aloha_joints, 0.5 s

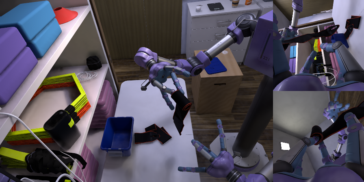R joints 54 14 74 139 -127 -108, 683 -125 546, 0 97 -22, -99 -4 -16, 1, tips 0 -10 182, 116 0 177, 1 10 184, -116 0 177. L joints 36 3 62 126 -108 -13, 697 19 319, 4 -100 -1, -56 -1 -83, 24, tips 0 22 179, 146 0 157, 0 -22 179, -146 0 157. Camera 1078 303 1140, -30 -66 -69, -83 54 -15
[0.636, 0.047, 1.081, 2.199, -1.889, -0.229, 0.12, 0.000, 0.022, 0.179, 0.146, 0.000, 0.157, 0.000, -0.022, 0.179, -0.146, 0.000, 0.157, 0.936, 0.249, 1.286, 2.421, -2.225, -1.877, 0.01, 0.000, -0.010, 0.182, 0.116, 0.000, 0.177, 0.001, 0.010, 0.184, -0.116, 0.000, 0.177]

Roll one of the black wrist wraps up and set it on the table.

[0.722, 0.044, 1.249, 2.144, -2.007, -0.901, 0.13, 0.000, 0.022, 0.179, 0.146, 0.000, 0.157, 0.000, -0.022, 0.179, -0.145, 0.000, 0.158, 0.936, 0.249, 1.286, 2.421, -2.224, -1.878, 0.00, 0.000, 0.002, 0.174, 0.116, 0.000, 0.177, 0.000, -0.010, 0.174, -0.116, 0.000, 0.177]
